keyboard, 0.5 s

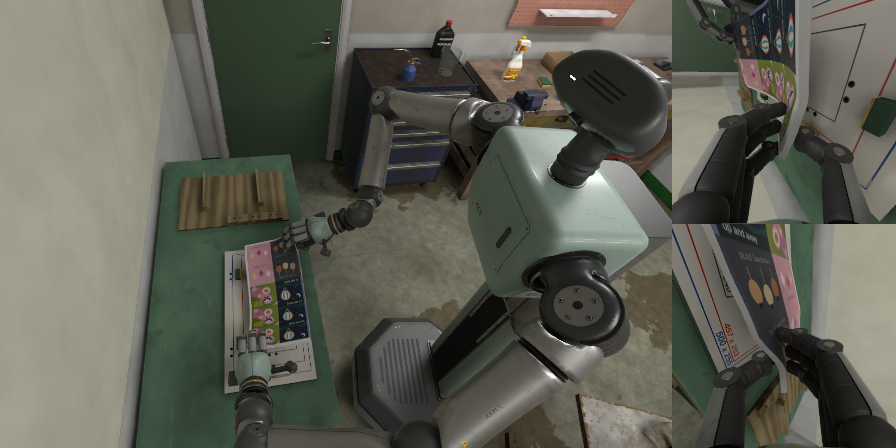R -56 910 631, -85 50 -15, -49 -87 -9, 1, tips 0 -11 144, 23 -1 144, 0 7 145, -23 7 146. L -117 917 338, -16 50 85, 9 86 -49, 2, tips 0 10 144, 23 -6 146, 0 -10 146, -23 3 142. Base. Camera 1848, 8 78 62, 100 -10 0

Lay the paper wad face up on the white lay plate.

R> a1 f29 w1 x1 L> a2 f25 s5 x2
